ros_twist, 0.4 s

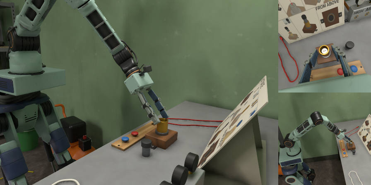R 653 94 103, 65 -9 -75, -13 -99 1, 58. Camera 926 -613 389, -44 86 -25, 88 47 4

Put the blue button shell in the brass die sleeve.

twist: {linear: {x: -0.144, y: -0.097, z: 0.008}, angular: {x: 0.01, y: 0.00, z: -0.18}}
gripper: {position: 0.046}
